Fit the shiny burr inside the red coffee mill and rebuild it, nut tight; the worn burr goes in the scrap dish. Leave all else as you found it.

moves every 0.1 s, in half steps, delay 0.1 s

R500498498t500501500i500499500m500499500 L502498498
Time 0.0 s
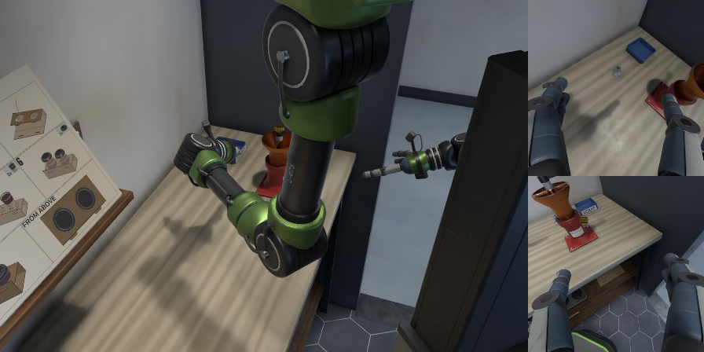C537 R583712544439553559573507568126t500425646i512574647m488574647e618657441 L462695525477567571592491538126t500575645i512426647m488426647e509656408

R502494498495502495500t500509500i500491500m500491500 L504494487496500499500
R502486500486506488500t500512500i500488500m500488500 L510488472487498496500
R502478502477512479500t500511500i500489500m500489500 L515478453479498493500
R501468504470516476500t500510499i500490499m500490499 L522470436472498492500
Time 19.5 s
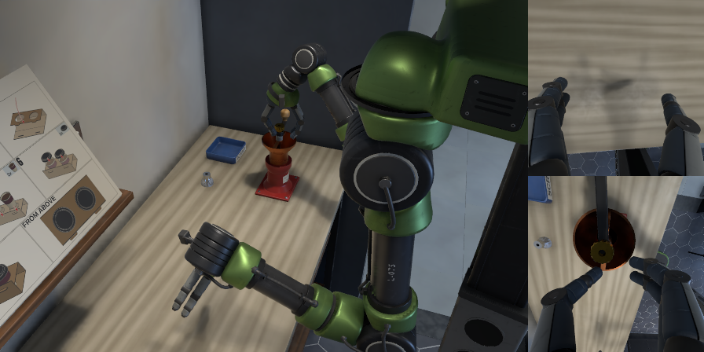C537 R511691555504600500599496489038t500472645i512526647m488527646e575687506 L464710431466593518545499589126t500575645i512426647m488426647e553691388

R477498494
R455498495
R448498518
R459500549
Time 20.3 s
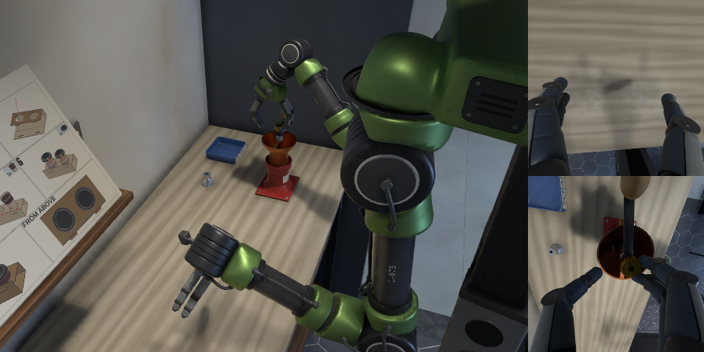C537 R503691564505600499599495489047t500472645i512536648m488535648e568683513 L465710430466592518545499589126t500575645i512426647m488426647e553691388

R558500519i500496499m500488498
R563498478i500501500m500496499
R550496442m500499500
R526496423
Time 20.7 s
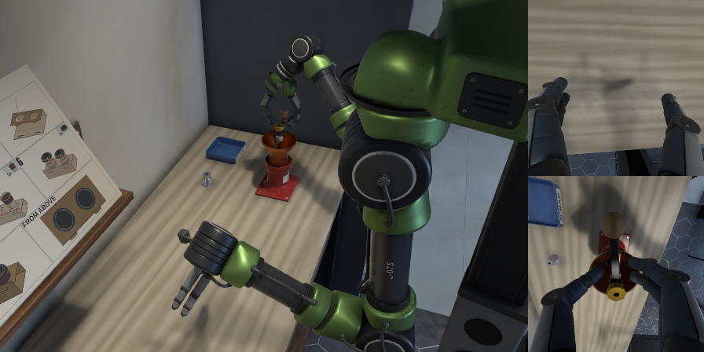C537 R511691571504600499599496489037t500472645i512525646m488526646e572684515 L464710431467593517545499589126t500575645i512426647m488426647e553691388

R496498420
R473502417
R458500438t500514498
R446498466t500509499
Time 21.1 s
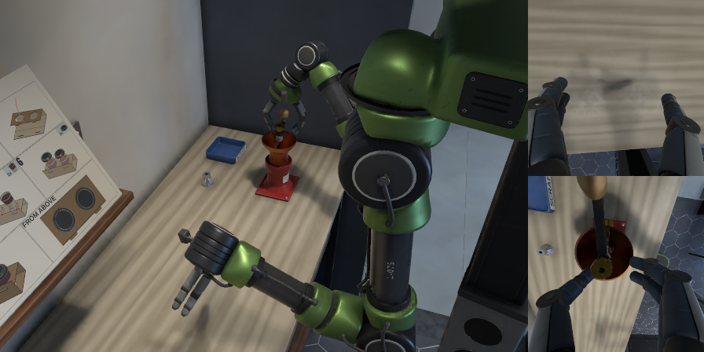C537 R512691559504600500599496489044t500466646i512527646m488527646e575687507 L464710431466593517545499589126t500575645i512426647m488426647e553691388

R445498513t500502500
R455500551
R478500580t500498500
R502498591i500497500
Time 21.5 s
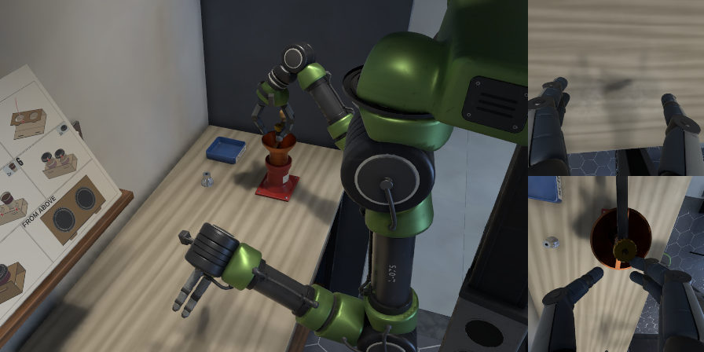C537 R503691557505600499599495489038t500473645i512530647m488527646e570684509 L464710430466593518545499589126t500575645i512426647m488426647e553691388

R526500579t500499500i500486499
R546498562i500487499
R558500519i500496499m500488498
R563500478i500499500m500496500
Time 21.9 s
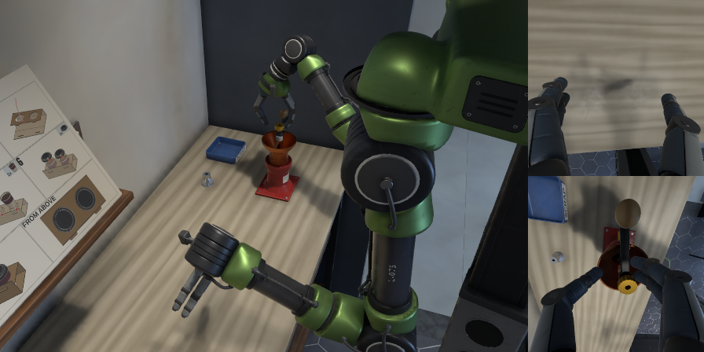C537 R506691571505600499599495489040t500472645i512527647m488530647e569682516 L464710431466593518545499589126t500575645i512426647m488426647e553691388

R548496442i500502500m500499500
R526496423
R496498422
R475502419
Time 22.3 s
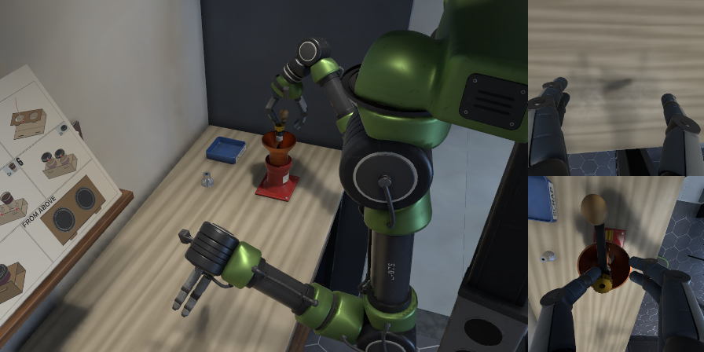C537 R514690566504600501599497489045t500465646i512527647m488526647e575685511 L465710431466593518545499589126t500575645i512426647m488426647e553691388

R458500438t500514499
R444498468
R445498513t500502500
R455500551t500499500
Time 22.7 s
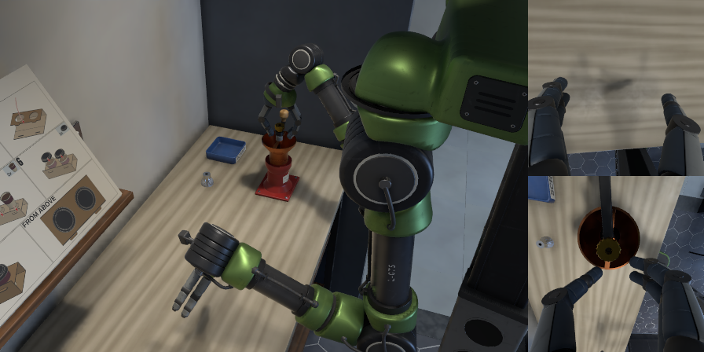C537 R508690554505600500599496489037t500473645i512527647m488526647e573686507 L465710430466592518545499589126t500575645i512426647m488426647e553691388

R480500580
R502498591
R526500577500500502500i500486498
R541500552i500490499
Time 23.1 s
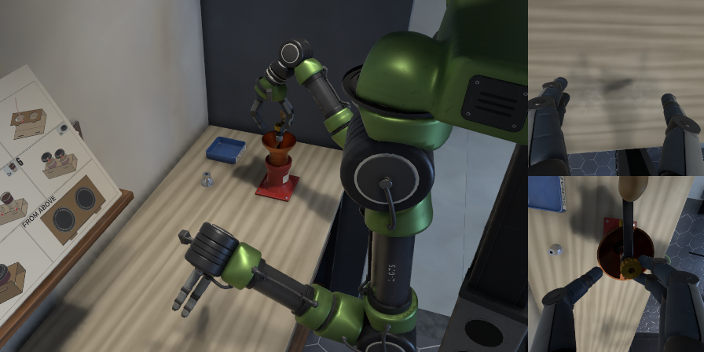C537 R503690565505600499599495489046t500472645i512534647m488537648e568683514 L464710430466592518545499589126t500575645i512426647m488426647e553691388

R531496493i500497500m500489498
R516490445m500496499
R503488439i500501500m500499500
R500492462m500501501
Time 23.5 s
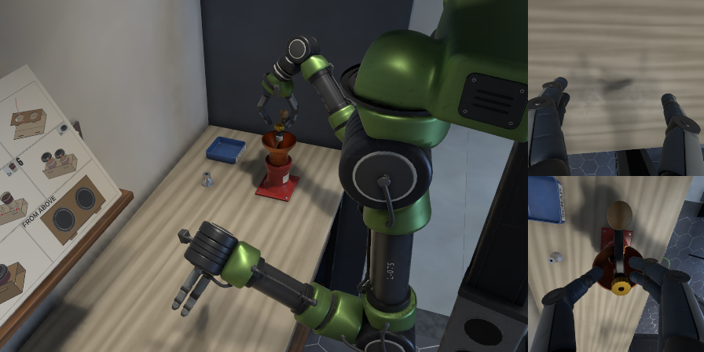C537 R508690568504600499599496489037t500472645i512526647m488526646e571683514 L464710431466593517545499589126t500575645i512426647m488426647e553691388

hold
hold
hold
R502500500
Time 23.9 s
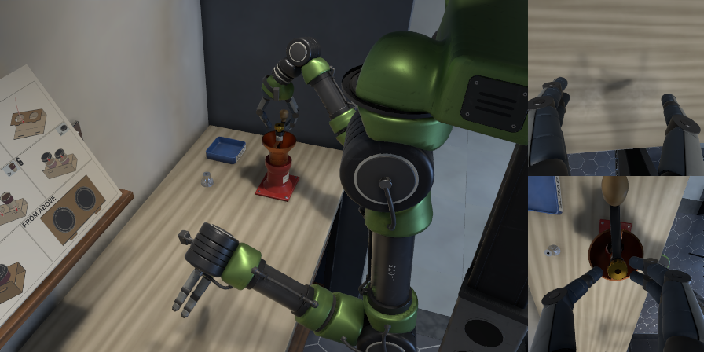C537 R507689563504600500599495489038t500472645i512527646m488527647e571684512 L464710431466593518545499589126t500575645i512426647m488426647e553691388

hold
hold
R504500497
hold
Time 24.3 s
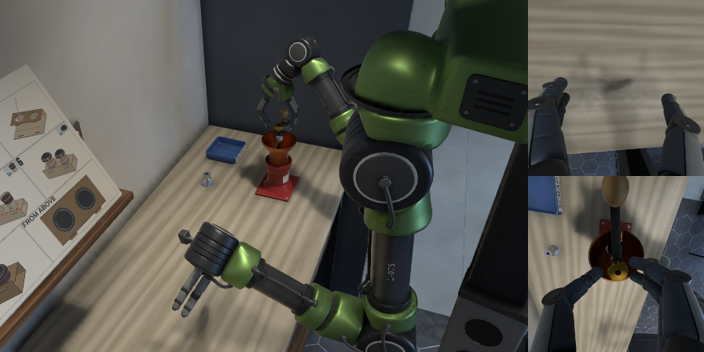C537 R507690563504600500599495489038t500472645i512527646m488527647e571684512 L464710431466593518545499589126t500575645i512426647m488426647e553691388

hold
hold
R502498498t500504500i500496500m500495500
Rt500505500m500494500
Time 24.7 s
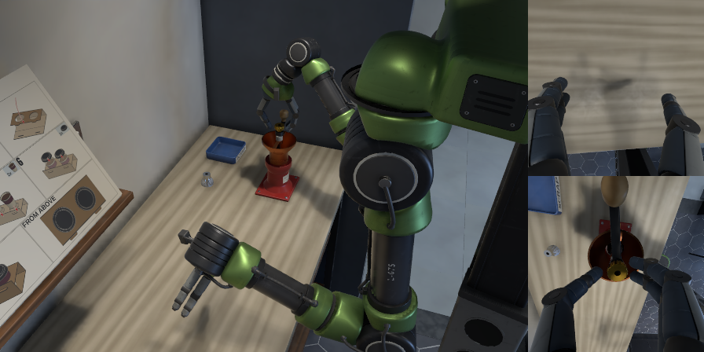C537 R508690563505600499599495489038t500472645i512527646m488527647e571684512 L464710431466593518545499589126t500575645i512426647m488426647e553691388

Rt500505500i500495500m500494500
Rt500505500i500495500m500494500
Rt500505500i500496500m500494500
Rt500505500i500495500m500494500
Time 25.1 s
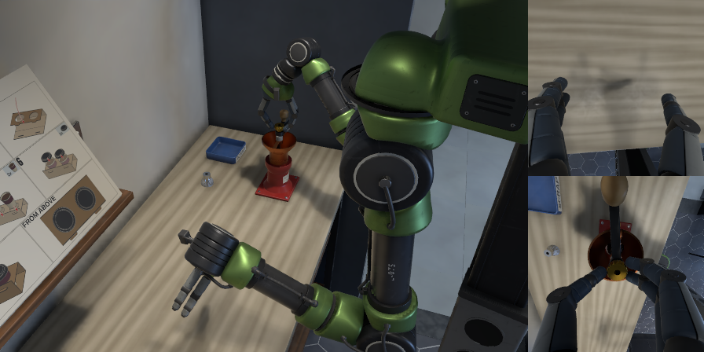C537 R508690563505600500599495489025t500479645i512521646m488520647e571684512 L464710431466593518545499589126t500575645i512426647m488426647e553691388

Rt500505500i500496500m500494499
Rt500499500i500499500m500499499
Rt500506498i500496499m500494498
Rt500513495i500491497m500489496
R502498500500496500500t500518492i500487495m500485494
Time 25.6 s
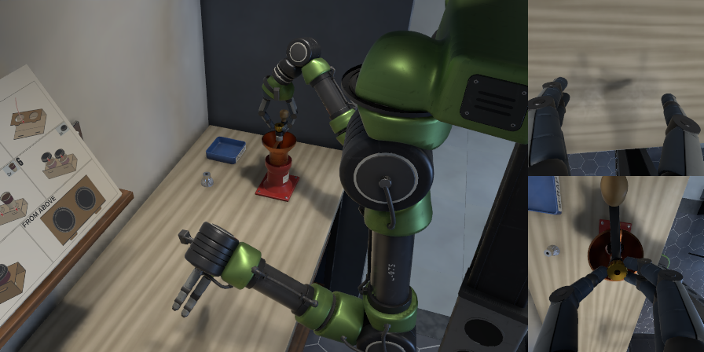C537 R508690563504600500599495489021t500480646i512519647m488517647e571684512 L464710431466593518545499589126t500575645i512426647m488426647e553691388

R502498498500476500500
R502496498500454500500i500487495
R502494498500438500500m500485495
R502494498500436500500t500515494
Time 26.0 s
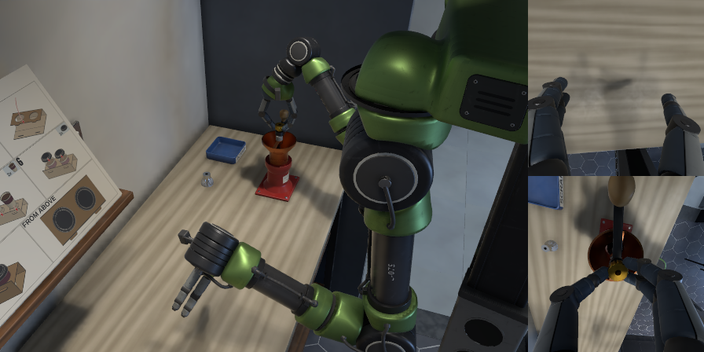C537 R508690563505600500600495501017t500483644i512518646m488517647e571684513 L464710431466593518545499589126t500575645i512426647m488426647e553691388

R502494498500454502500
Rt500513495i500489496m500487495
Rt500510497i500491497m500489496
hold
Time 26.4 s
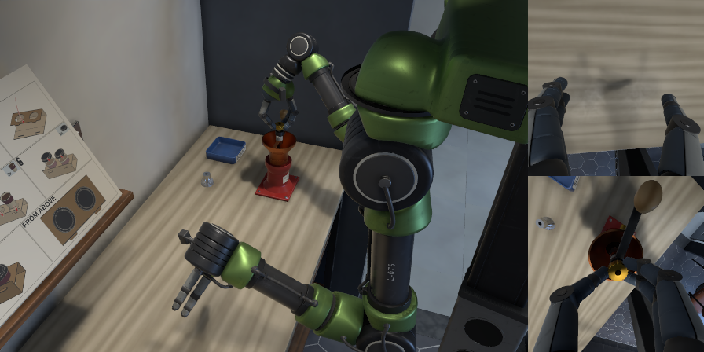C537 R508689563504600502595496530017t500483644i512518646m488517647e570683515 L464710431466593518545499589126t500575645i512426647m488426647e553691388

hold
R502482500t500511496
R502468498
R509462495500502500500
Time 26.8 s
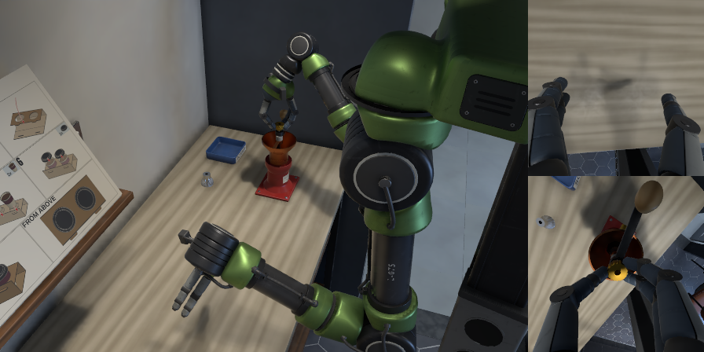C537 R508689563504600501595496531018t500482645i512518646m488516647e570682515 L464710431466593518545499589126t500575645i512426647m488426647e553691388

R522468488500506498500
R545488479500512498500t500513495i500490496m500488496
R564510470500518498500t500515494i500488496m500487495
R581540461500526500500t500516493i500487495m500485494
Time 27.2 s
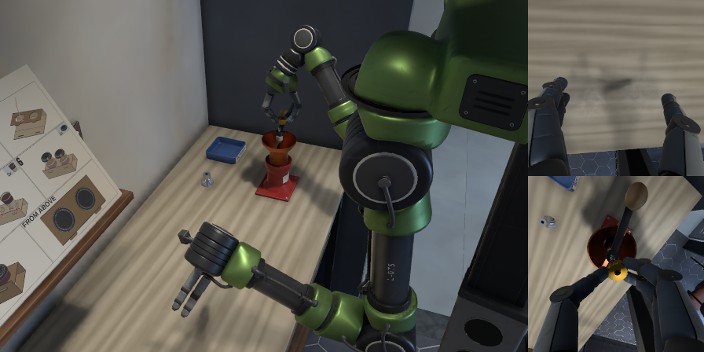C537 R511683561504600501596495528018t500482645i512518646m488516647e570682516 L464710431466593518545499589126t500575645i512426647m488426647e553691388

R591564458500532500500
R589586458500538500500t500516494
R581600461500542498500
R570612467500544498500
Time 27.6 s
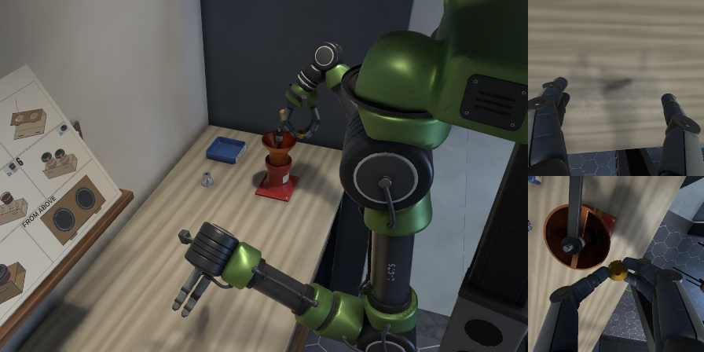C537 R525693554504600500599496510017t500483645i512518646m488516647e583689503 L464710431466593518545499589126t500575645i512426647m488426647e553691388

R560620472500544498500
R549624478502542498500
R538628482502540498500
R528624486502534500500
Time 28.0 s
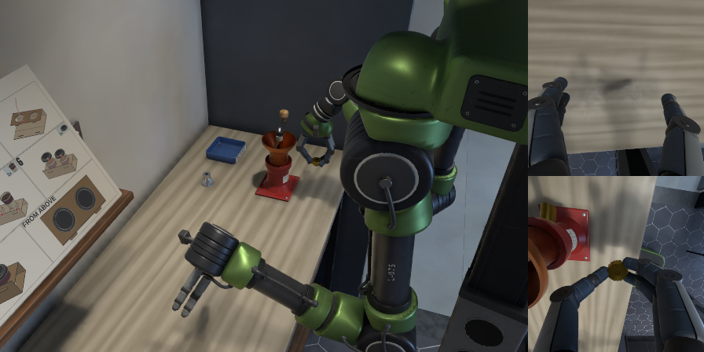C537 R536714549505600499598495483017t500483645i512518646m488516647e598692484 L464710431466593518545499589126t500575645i512426647m488426647e553691388

R519614489502530500500
R511596494502522500500
R506576497502516500500
R504552497
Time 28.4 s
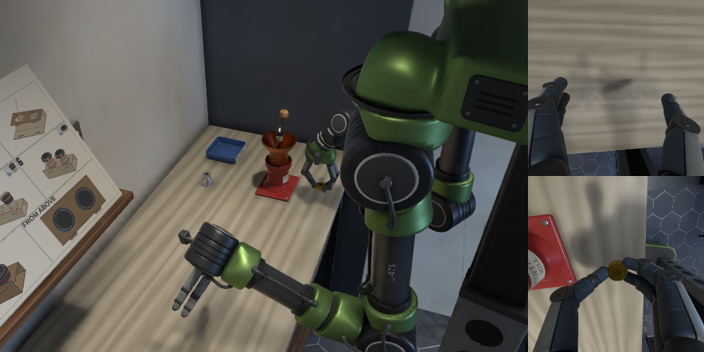C537 R540734547506600498593494465017t500483645i512518646m488516647e605691475 L464710431466593518545499589126t500575645i512426647m488426647e553691388

R502532498
hold
hold
R502500500
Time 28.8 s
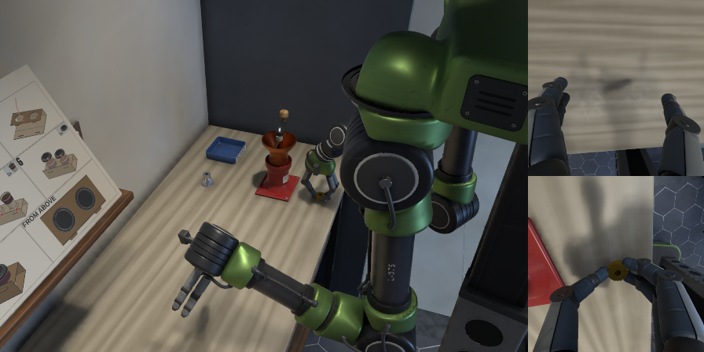C537 R540742547506600498592494461017t500483645i512518646m488516647e606691474 L464710431466593518545499589126t500575645i512426647m488426647e553691388

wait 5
R500498500
hold
hold
hold
Rt500512496i500490497m500489496
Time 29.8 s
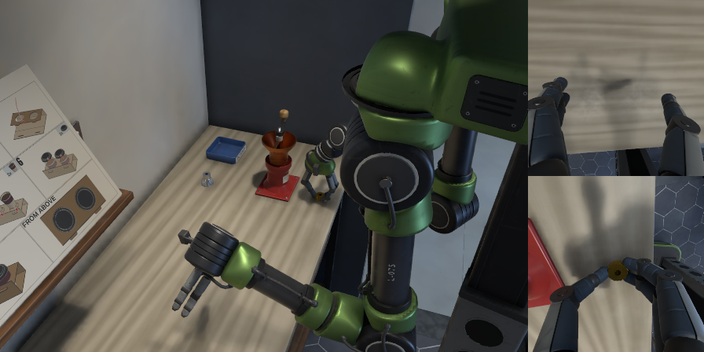C537 R540742548506600498592494462017t500483645i512518646m488516647e606691474 L464710431466593518545499589126t500575645i512426647m488426647e553691388

R502500498t500504499i500497499m500496499
Rt500499500i500501500m500501500
R502498498t500498500i500502500m500502500
R502484500t500497500i500503500m500503500
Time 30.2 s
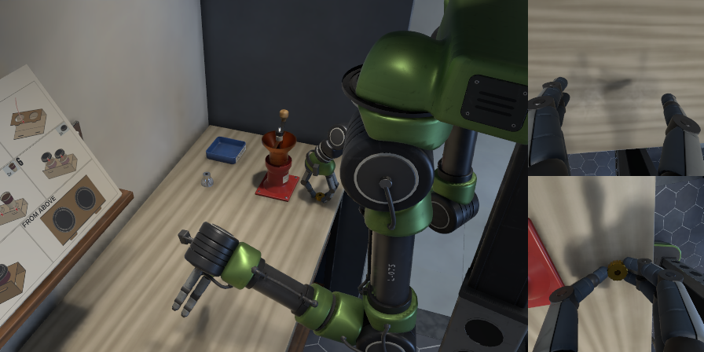C537 R540742548506600498592494462021t500481645i512519646m488518647e606691474 L464710431466593518545499589126t500575645i512426647m488426647e553691388

R502466500t500496500i500504500m500504500
R500440500503498504500t500488500i500512500m500513500
R500416502507496507500t500490500i500510500
R497400505515494516500m500508499
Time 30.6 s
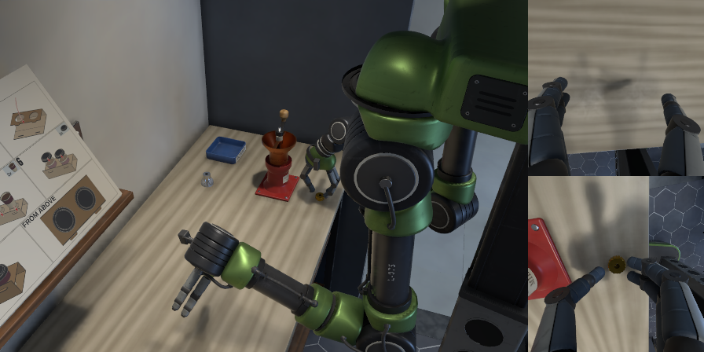C537 R540735548505600499592495462036t500473645i512526647m488526647e606691474 L464710431466593518545499589126t500575645i512426647m488426647e553691388

R495392509522492523500t500497500
R492394513527490528500
R487394520529488530500
R479394532528486526500
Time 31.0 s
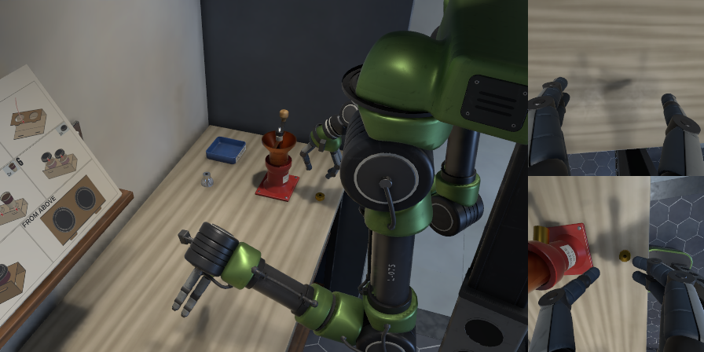C537 R538717550491599512594513468046t500468645i512531646m488531646e607690471 L464710431466593518545499589126t500575645i512426647m488426647e553691388

R470392543523486519500
R460394555516484510500
R452398566507484503500
R445406575498484500500
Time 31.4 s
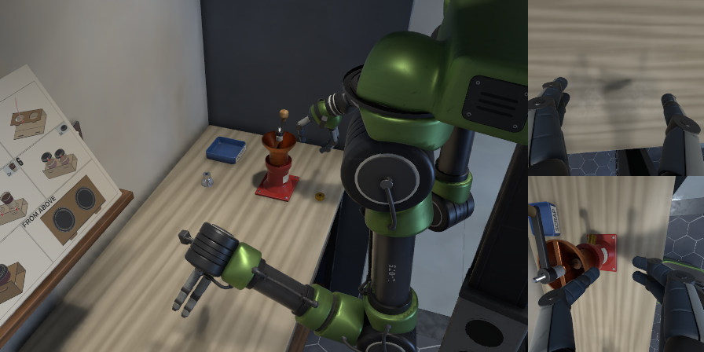C537 R532698558479595524594526479046t500468645i512531646m488531646e603691476 L464710431466593518545499589126t500575645i512426647m488426647e553691388

R440416582492484499500
R439430586488484500500
R439442588486486500500
R444462582486488502500
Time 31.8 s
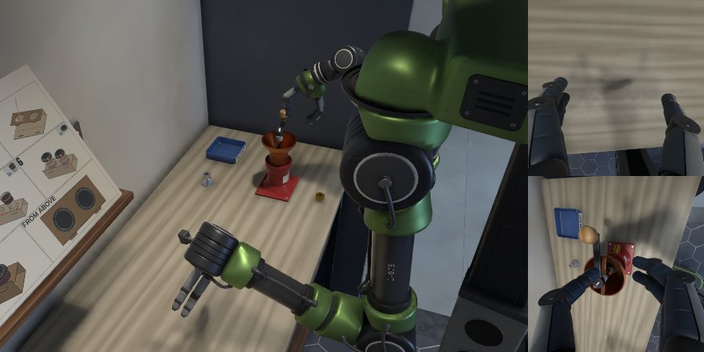C537 R521685573478596517596525487046t500468645i512531646m488531646e588690500 L464710431466593518545499589126t500575645i512426647m488426647e553691388

R450480570490490502500
R463502550
R476512530
R490514514500498502500
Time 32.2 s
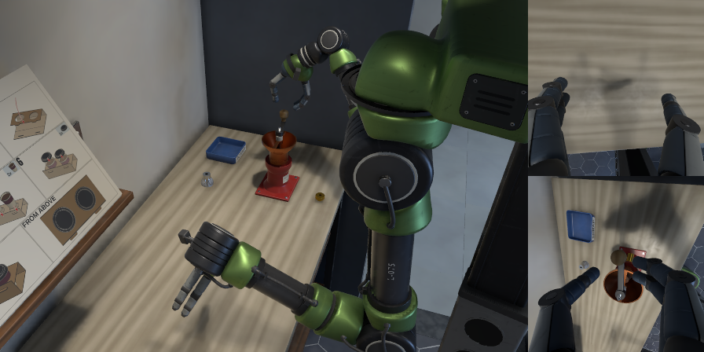C537 R513682585476597510596525490046t500468645i512531646m488531646e579684517 L464710431466593518545499589126t500575645i512426647m488426647e553691388

hold
hold
hold
R500516498t500504500i500496500m500496500
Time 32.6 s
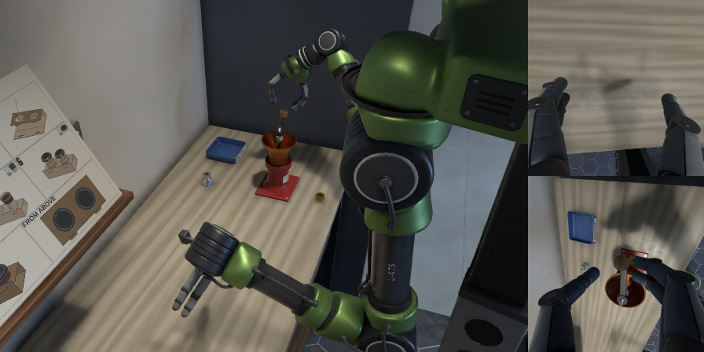C537 R512684586476596510596525491046t500468645i512531646m488531646e578684518 L464710431466593518545499589126t500575645i512426647m488426647e553691388

R498532498t500505500i500495500
R499542496502498498500t500505500m500496500
R500540498t500505500i500495500m500496500
R502530498t500505500i500495500m500496500
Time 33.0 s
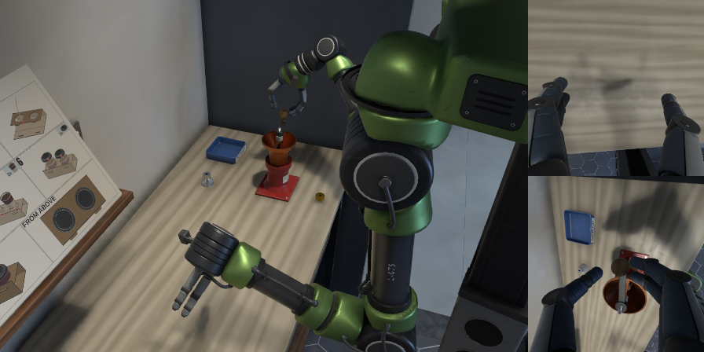C537 R512689586476597510597525492037t500473645i512527646m488527646e579685516 L464710431466593518545499589126t500575645i512426647m488426647e553691388

R502520498t500505500i500495500m500496500
Rt500505500i500495500m500496500
Rt500505500i500495500m500496500
Rt500505500i500495500m500496500
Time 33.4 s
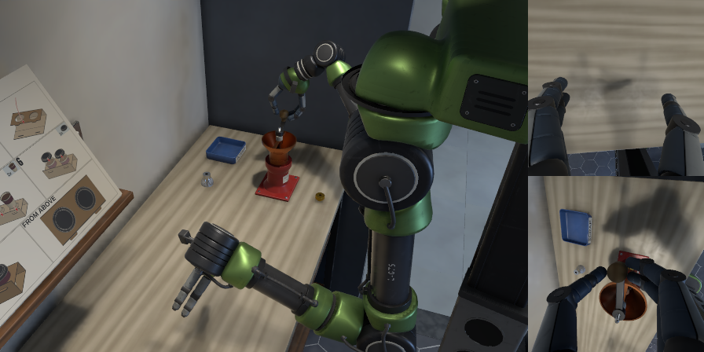C537 R512693586476597510597524492026t500479645i512521646m488522646e580686514 L464710431466593518545499589126t500575645i512426647m488426647e553691388

Rt500505500i500495500m500496500
Rt500499500i500501500m500496500
Rt500508497i500494498m500495499
Rt500522489i500483493m500484494
Rt500533481i500474488m500476489
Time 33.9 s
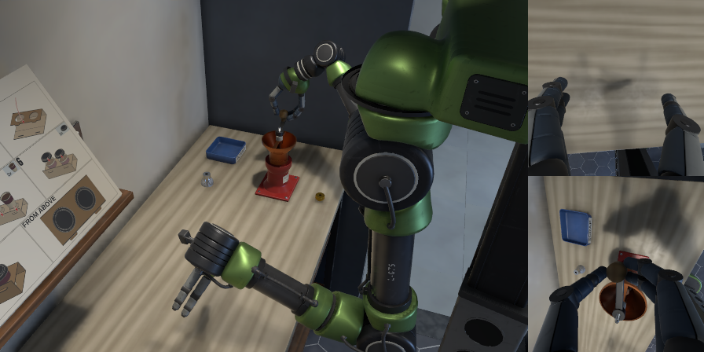C537 R512693586476597510597524492021t500481646i512519647m488519647e580686514 L464710431466593518545499589126t500575645i512426647m488426647e553691388

Rt500526487i500478491m500479491
Rt500524488
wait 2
R501490496510500500500
R501482494520500499500
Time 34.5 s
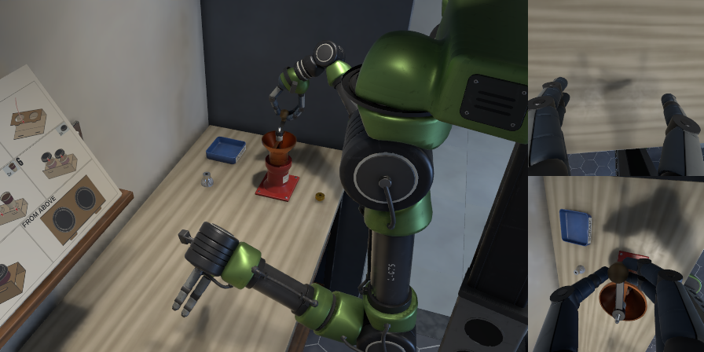C537 R512693586477597510597524492017t500484644i512518646m488519646e580686514 L464710431466593518545499589126t500575645i512426647m488426647e553691388

R501476492526500496500
R500474490524500496500
R501468492
R499462496
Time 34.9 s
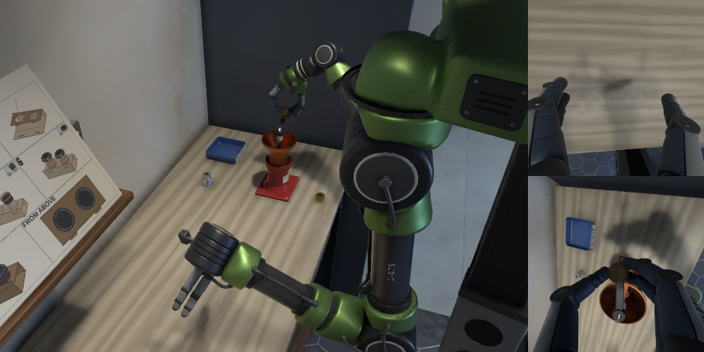C537 R512690585479595523597523495017t500484644i512518646m488519646e581687511 L464710431466593518545499589126t500575645i512426647m488426647e553691388

R502452498t500527486i500475489m500476489
R504448499t500530483i500472487m500473487
R516460500500498500500t500533480i500470485m500470485
R528478500
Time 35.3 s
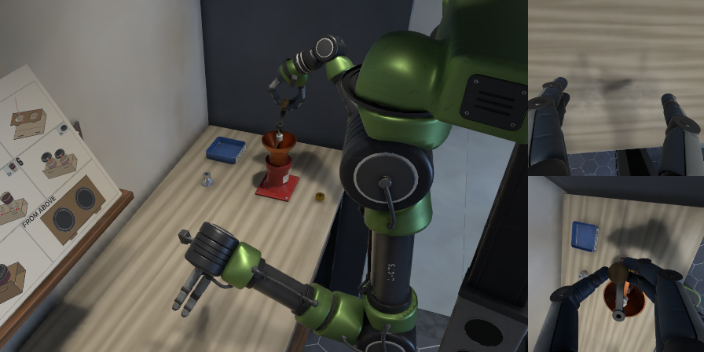C537 R512682585479594525597523496017t500485644i512518646m488519646e579686513 L464710431466593518545499589126t500575645i512426647m488426647e553691388

R547508501t500532481
R561534501498498500500
R573562503
R577580502498496500500
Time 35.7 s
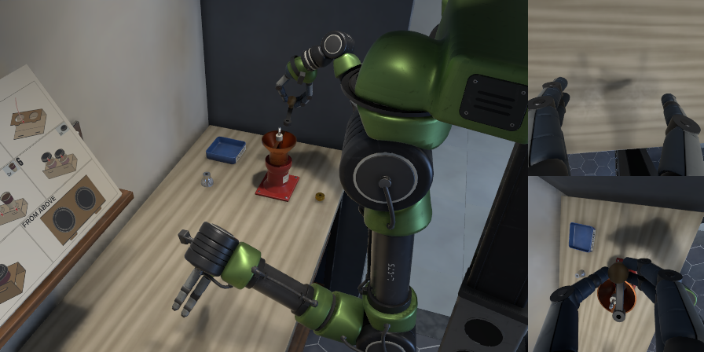C537 R518682585478594525597523497017t500485643i512518646m488519646e582687512 L464710431466593518545499589126t500575645i512426647m488426647e553691388

R575596502498496498500
R567606502498496498500
R559614501498496498500
R551616500498494500500
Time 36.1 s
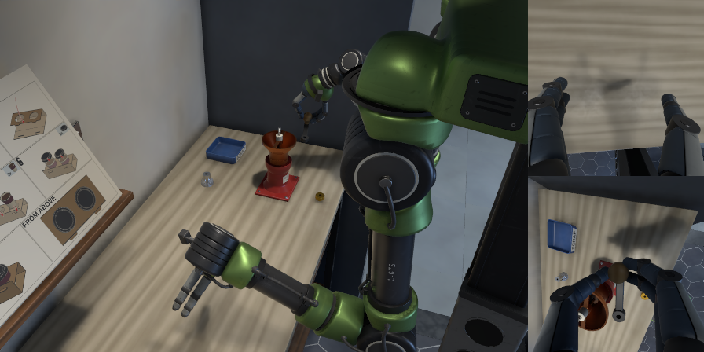C537 R531698586478595523597523499017t500485643i512518646m488519646e590690503 L464710431466593518545499589126t500575645i512426647m488426647e553691388

R540618500
R533618501500496500500
R522612501500496500500
R516600500
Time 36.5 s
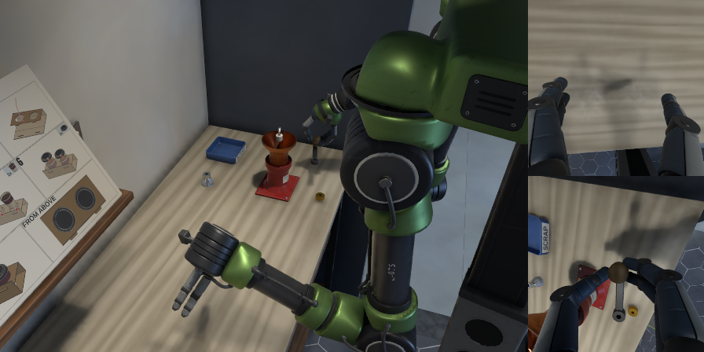C537 R539719586477595521597523501017t500485643i512518646m488519646e594691495 L464710431466593518545499589126t500575645i512426647m488426647e553691388

R510582498
R506566497500498500500
R504544497
R502526498
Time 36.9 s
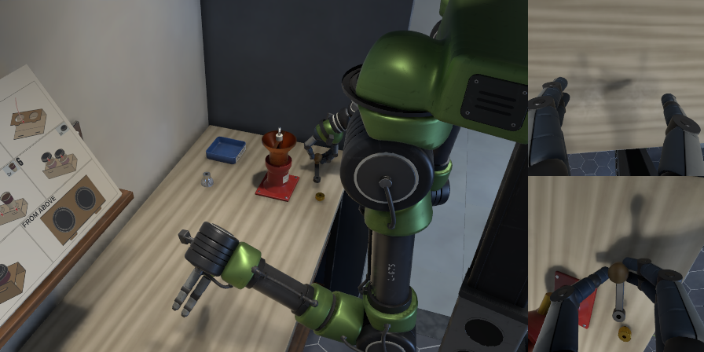C537 R541735586477595521597523503017t500485643i512518646m488519646e595692493 L464710431466593518545499589126t500575645i512426647m488426647e553691388

hold
Rt500531482
hold
hold
R502500498t500517493i500484494m500484494
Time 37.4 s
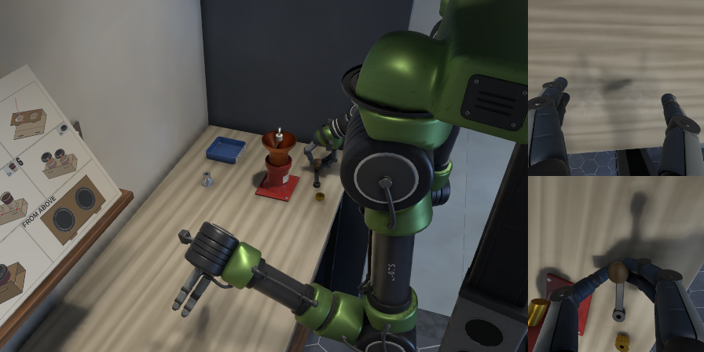C537 R541739586477595521597523503017t500485643i512518646m488519646e595692493 L464710431466593518545499589126t500575645i512426647m488426647e553691388

Rt500501500i500499500m500499500
Rt500499500i500501500m500501500
Rt500498500i500503500m500503500
Rt500497500i500503500m500503500
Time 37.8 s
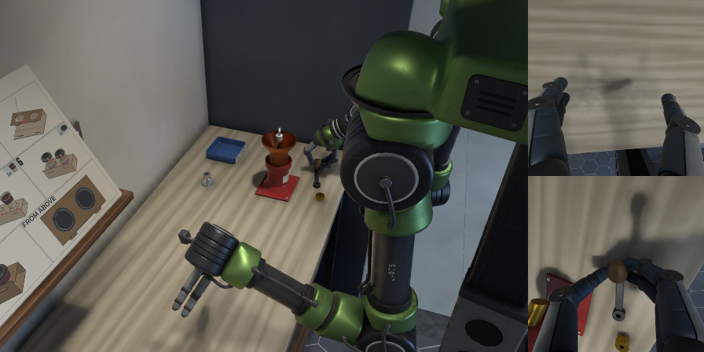C537 R541739586477595521597523503021t500482644i512519646m488521647e595692492 L464710431466593518545499589126t500575645i512426647m488426647e553691388

R500500500t500495500i500505500m500504500
Rt500493500i500505500
R500496500t500495501i500503500
R502484498
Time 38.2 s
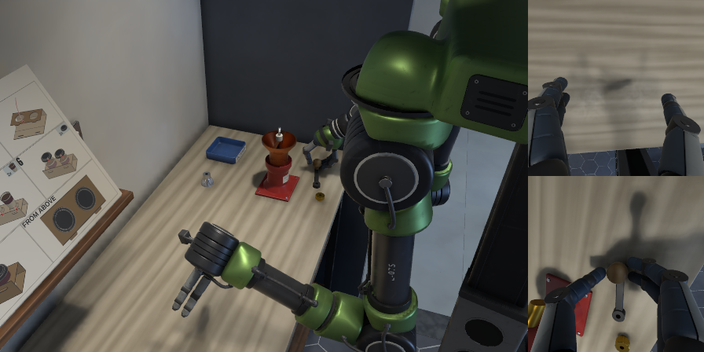C537 R541739586477595521597523503031t500476644i512524646m488524647e595692493 L464710431466593518545499589126t500575645i512426647m488426647e553691388

R502466498
R499440496500502500500
R497416496
R488396490502504500500
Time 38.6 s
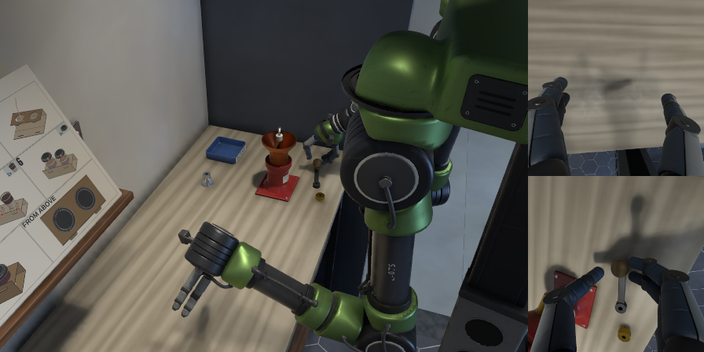C537 R541732586477595521597523503034t500474645i512525646m488525647e595692493 L464710431466593518545499589126t500575645i512426647m488426647e553691388

R479382483504506499500
R467380473506508497500
R456380464506508497500
R443390456502508498500
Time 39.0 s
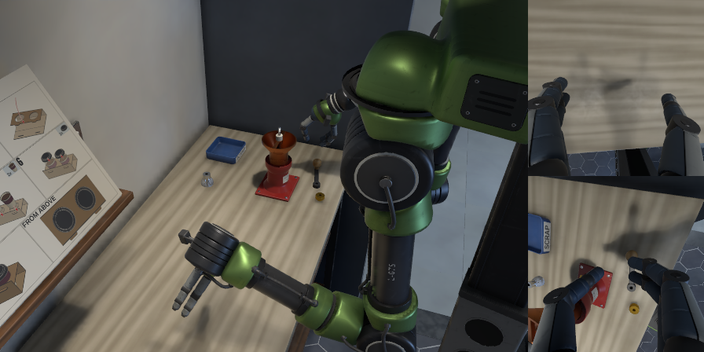C537 R536712583479595524598522500034t500474645i512525646m488525647e594692493 L464710431466593518545499589126t500575645i512426647m488426647e553691388

R434398452498508498500
R430412450489506492500
R430426450479506481500
R432440454472506474500
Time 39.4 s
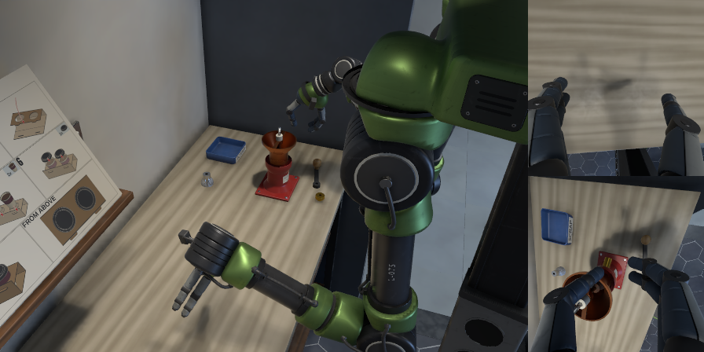C537 R525695575483596522598518495034t500474645i512525646m488525647e590691498 L464710431466593518545499589126t500575645i512426647m488426647e553691388

R432454454469506470500
R434466454471506472500
R438478455476504477500
R452498465485502484500
